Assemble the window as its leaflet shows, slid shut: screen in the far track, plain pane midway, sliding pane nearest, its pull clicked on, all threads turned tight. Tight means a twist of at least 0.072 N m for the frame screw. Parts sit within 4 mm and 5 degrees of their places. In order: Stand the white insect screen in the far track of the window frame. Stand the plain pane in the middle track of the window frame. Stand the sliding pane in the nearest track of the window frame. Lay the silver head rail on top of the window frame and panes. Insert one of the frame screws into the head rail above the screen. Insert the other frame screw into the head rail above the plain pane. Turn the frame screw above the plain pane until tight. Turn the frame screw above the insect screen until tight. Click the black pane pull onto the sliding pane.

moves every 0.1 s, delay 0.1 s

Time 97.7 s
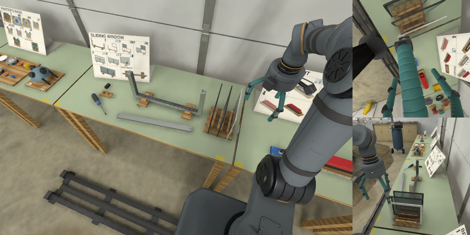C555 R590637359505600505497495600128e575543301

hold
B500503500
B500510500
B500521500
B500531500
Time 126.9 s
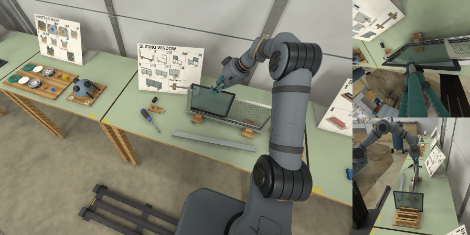C555 R548662401458590515590539520010e574568337

R500502499
hold
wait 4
R500500499
R500502500
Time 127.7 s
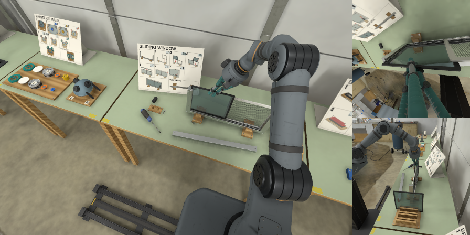C555 R548664402458590515590538520010e574569338

R500504500
R500504500499500500500
R500504500
R499504500
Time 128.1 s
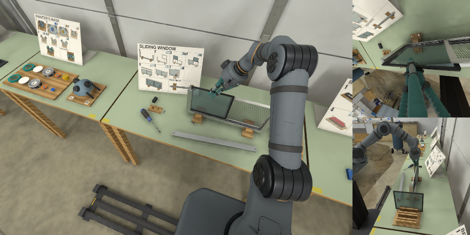C555 R548666402458590515590538520010e574571339

R499504499
R499504499500500501500
R499504499
R500503500
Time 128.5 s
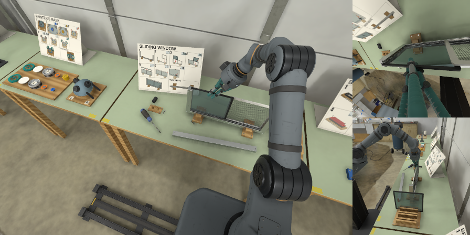C555 R548668402458590515590539520010e574572340

R499503500
hold
hold
hold
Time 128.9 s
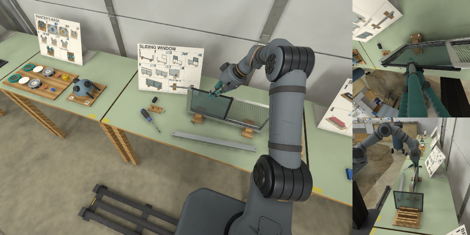C555 R548669402457589515590539520010e575572341

R499501499500500500514
hold
hold
hold
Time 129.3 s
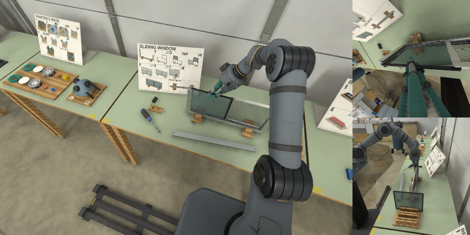C555 R547669402457589515590540521018e575572340

hold
hold
R502492500500500500512
R505479499
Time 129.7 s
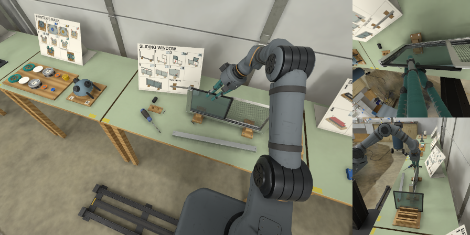C555 R548668402457589515590539521024e575572340

R515471494499506499500
R530471488498517497500
R543479483498524496500
R550491480498526496500
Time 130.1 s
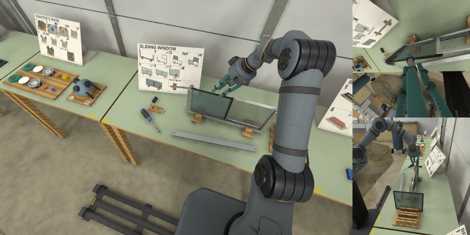C555 R557657398463591521593537504036e577564333

R552500478497526497500
R552502478496526497500
R553502478496526497500
R553502477496526497500
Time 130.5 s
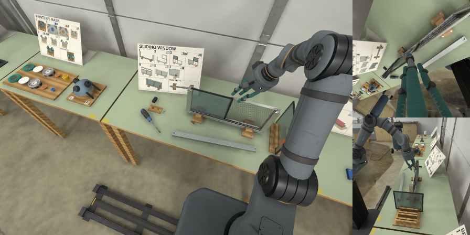C555 R580657389478593529588532466036e583555321

R553503477496526497500
R553503477495525498500
R553502477495526498500
R554502477495526498500
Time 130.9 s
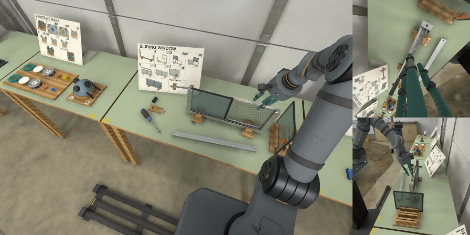C555 R604658379492595529568527432036e589552315

R553503477495526499500
R553503477495526500500
R549502479495524500500
R543502481496521500500
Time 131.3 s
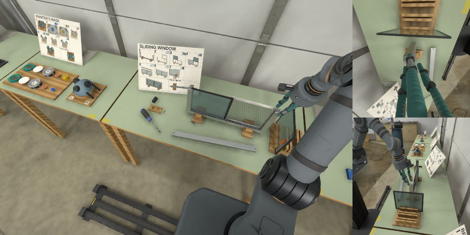C555 R629659367503597523532520408036e598553311

R532502485497515499500
R521500491499507499500
R512500495
hold
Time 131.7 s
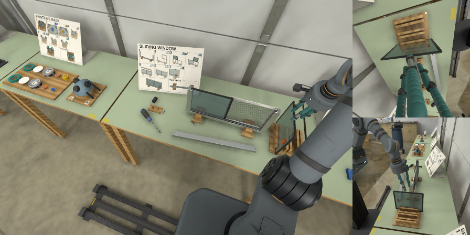C555 R640659363506598520519518404036e602555310

R501500500
hold
hold
hold
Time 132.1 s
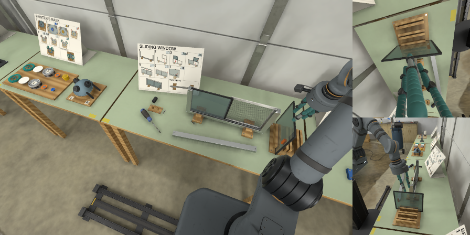C555 R640659362507598520519518404036e603555310

hold
hold
R503511505499501499500
R505521510
R504521510
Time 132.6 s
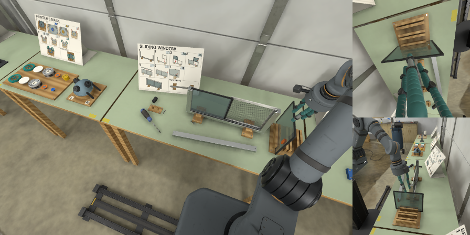C555 R641662364508598519519517403036e603556312

R503514506
R501506502
hold
R500500500
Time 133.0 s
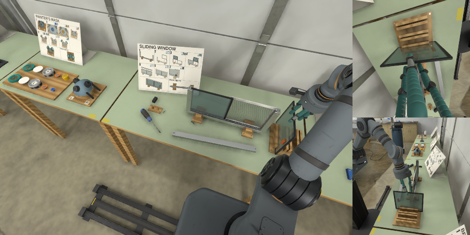C555 R642667366508598519519517403036e605560316

R500500500500500500464
hold
hold
hold
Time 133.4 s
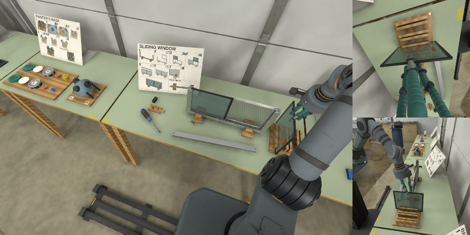C555 R642667366508598519519517403025e605560316

hold
hold
hold
hold
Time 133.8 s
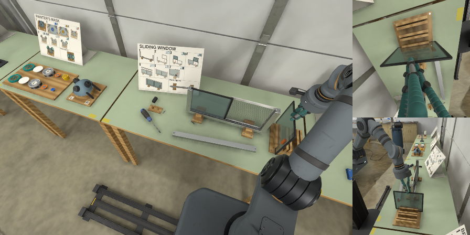C555 R642667366508598519519517403011e605560316

hold
hold
hold
hold
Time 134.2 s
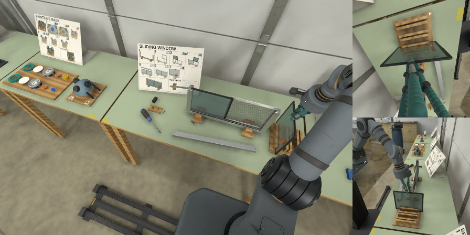C555 R642667366508598519519517403011e605560316

R500489500
R500476500
R500462500
R500453499
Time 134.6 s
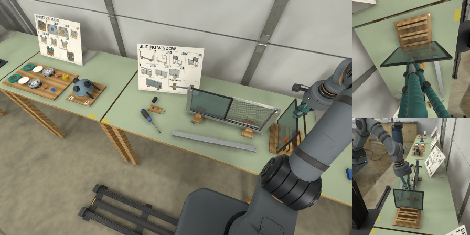C555 R642661366507598518519516403010e604558314

R500449500501501499500
R500449500
R500449500
R500448500
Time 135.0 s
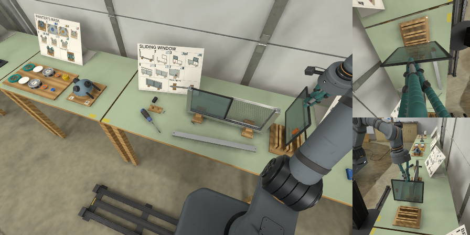C555 R642636366508598518518517403010e599551307

R500448500
R501449500
R499456501
R497465502501498500500
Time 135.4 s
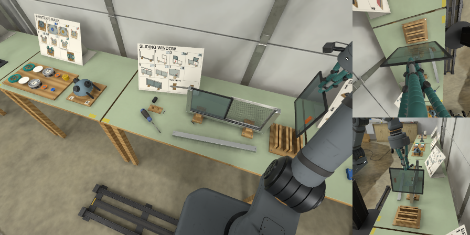C555 R641614366508598518518517403010e599551307

R493476504500491500500
R488486505500485500500
R483494507501483500500
R480498507501482500500
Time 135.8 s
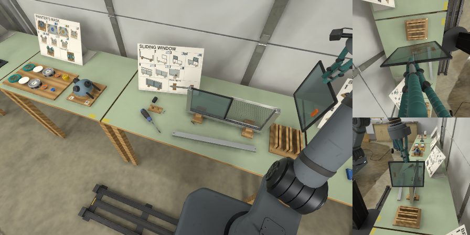C555 R637607367505598520533517407010e600552308

R480500507500482500500
R482501507500483501500
R482501507500483501500
R482501506500482500500
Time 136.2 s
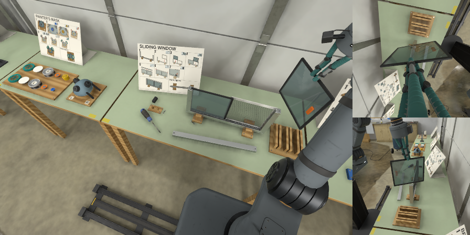C555 R628608371498598521560518422010e598551308

R481501505500482500500
R481501505500483501500
R482502506500483501500
R483502507500482500500
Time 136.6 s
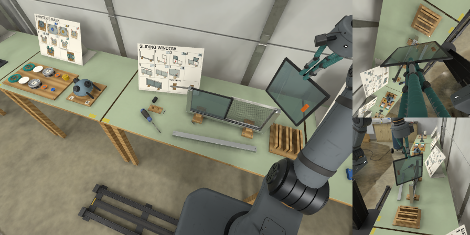C555 R620608374492598520579518441010e597552310

R482501506500482500500
R481501506500483500500
R482501506500483500500
R482501506500482500500
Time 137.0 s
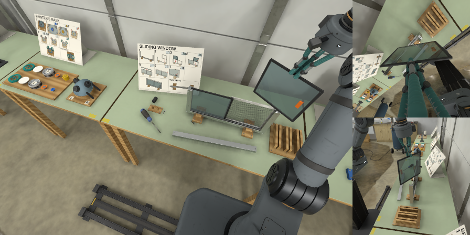C555 R613609376488598517591518462010e596553313

R482501506500483501500
R482501506500483501500
R482501505500483500500
R482502505500482500500
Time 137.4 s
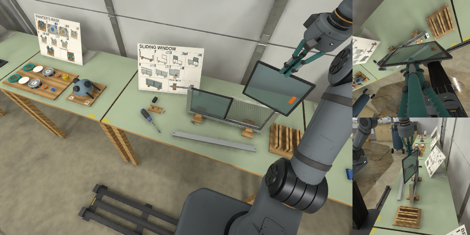C555 R605610379483598513597519488010e595556317

R481501506500482500500
R483501506500484500500
R488501504500488501500
R493500502501493501500
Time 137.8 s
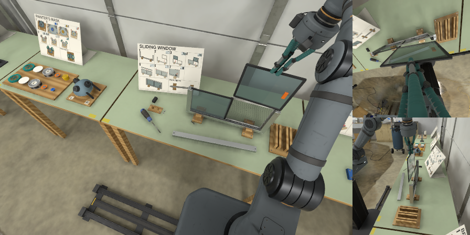C555 R597611381480598508597519513010e593559323

R498500500501497500500
R499499499
hold
hold
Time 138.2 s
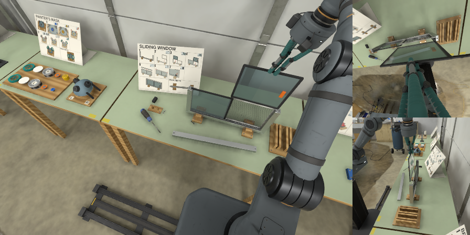C555 R596611382479598508597519518010e592560324

hold
hold
hold
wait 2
R500502500499499500500
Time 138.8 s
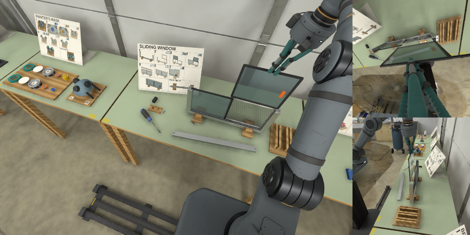C555 R596611382479598508597519517010e592560324

R501504499
R501505499
R501504499500500501500
R501504499
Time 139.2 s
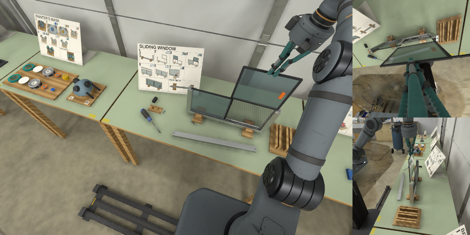C555 R596613382479598507596519518010e592560324

R501505500
R500504500500499500500
R499504499
R500505499
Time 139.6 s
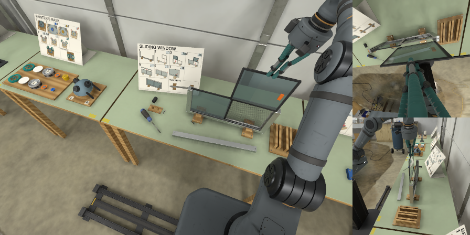C555 R596616382478597507596520519010e593560323

R500504499
R500502499
hold
hold
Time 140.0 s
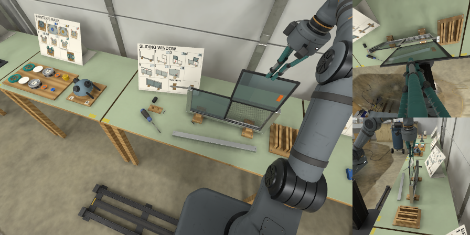C555 R597617382479597507596520519010e593559323

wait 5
R499518499
R499536499
R499543499500501500500
R500543499
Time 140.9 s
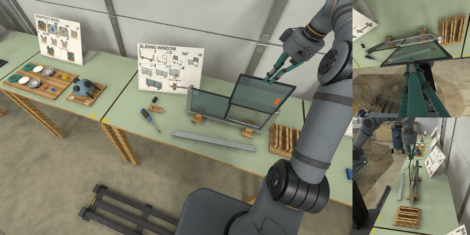C555 R596625382478597507596520519010e593558321

R499542499
R499542499
R499543499
R500541499
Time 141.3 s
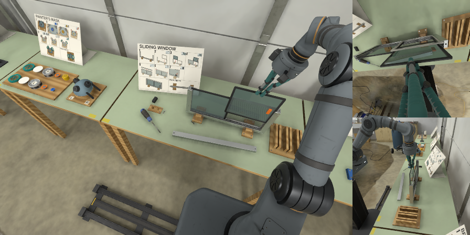C555 R596644382479597507596520519010e594560321

R500530499
R500517498
R499507498
R500502498
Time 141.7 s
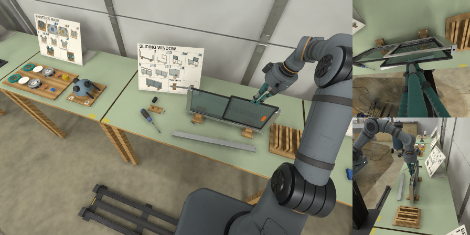C555 R595658382479597507596519519010e595563324

hold
R500500499
hold
hold
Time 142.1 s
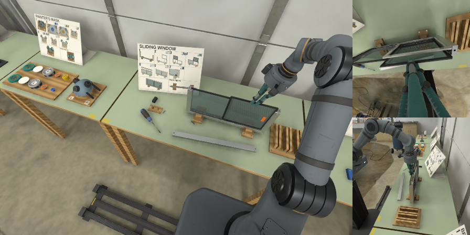C555 R596659382479598507596519519010e595563324

hold
R500500499
R502502499
R503503499499502500500
R503503499
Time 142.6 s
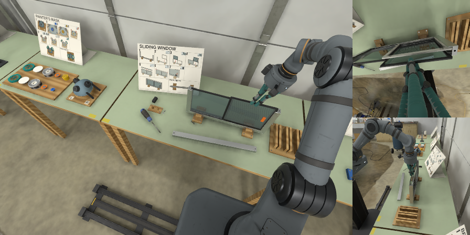C555 R596660382479598507596519519010e595564324

R501503499
R500504499500501499500
R500504499
R499504499
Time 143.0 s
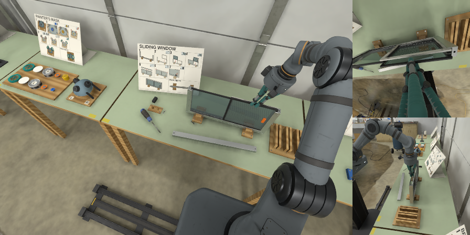C555 R597662382480598507597518518010e595564325

R499503500
hold
R500499500500500500500
R500499499
hold
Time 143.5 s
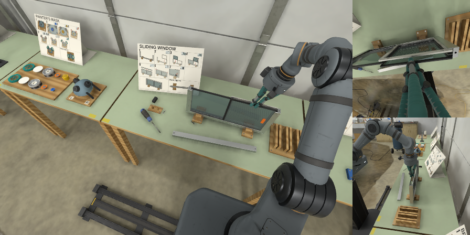C555 R597663382480598507597518518010e595565325

R500499499500501500500
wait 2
R500499500499501500508
R500499499
R500500499500501500510
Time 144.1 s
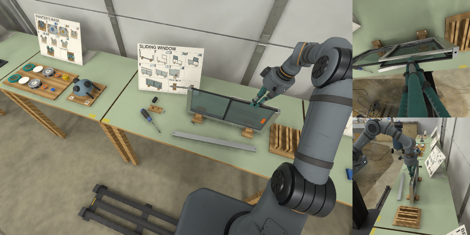C555 R597663382480598506597518518011e595565326

R500500499501501500503
hold
R500500500500500500500
R500500499499500500506
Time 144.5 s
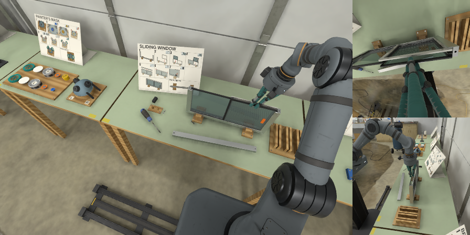C555 R597663381480598507597518517014e595564325

hold
R500501499500500500500
R500501500
R500500500500500500540
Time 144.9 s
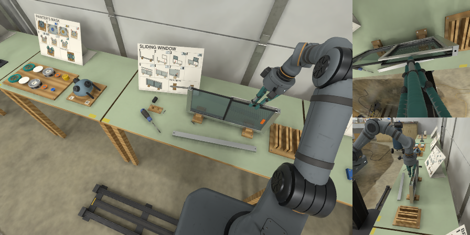C555 R596663381480598507597518517020e595564325

R502492500500500500540
R505481499500500500538
R508472500506502494500
R509470501515504486500
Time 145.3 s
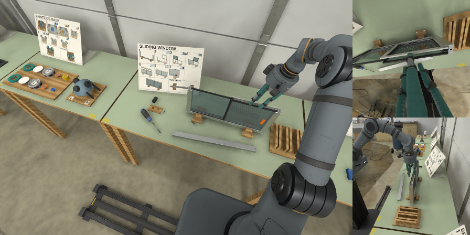C555 R598656381484598511598514516048e594560320

R507471500518504483500
R504474500516504484500
R503481502512504488500
R501487503509502492500
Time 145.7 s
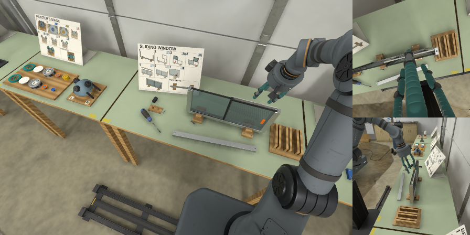C555 R601645381506594533599490511061e587549308

R501493502505501495500
hold
R500500500
hold
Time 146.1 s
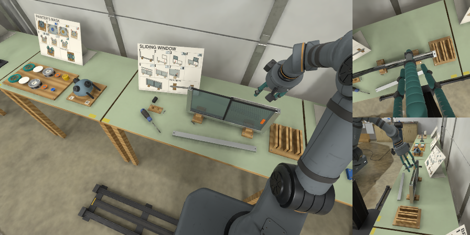C555 R601643382512591539598483509061e583546302

hold
hold
B500498500
B500490500
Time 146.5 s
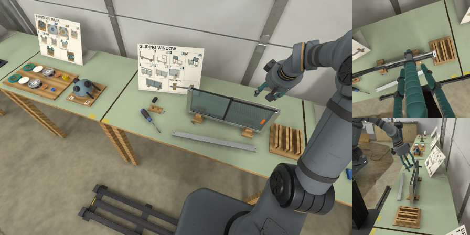C555 R601643382512591539598483509061e583546302

B500477500
B500464499
B500452499
B501444499
